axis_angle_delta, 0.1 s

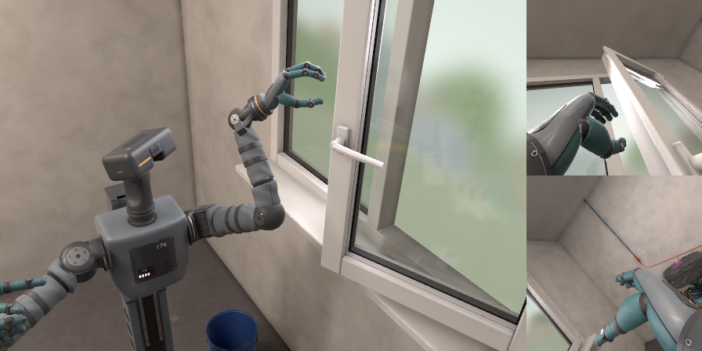R 420 -302 1403, 37 93 2, 88 -36 30, 96, tips 15 -12 123, 21 106 124, 4 106 125, -13 107 122, -28 104 102. L 282 400 1608, 67 74 -1, 2 -3 -100, 42, tips 15 -19 124, 21 -75 125, 4 -75 125, -12 -76 122, -28 -78 109. Camera 1146 -259 2011, -74 44 -51, 50 86 1

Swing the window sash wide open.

right position: 0.0 0.0 0.0; rotation: -0.92 -0.34 -0.18 0.1
left position: -1.0 4.9 0.7; rotation: 0.13 -0.06 -0.99 7.1; gripper: 4.2; thumb: 0.0 0.0 0.0; index: 0.0 0.0 0.0; middle: 0.1 0.1 0.0; ring: 0.0 0.0 0.0; little: 0.0 0.0 0.0
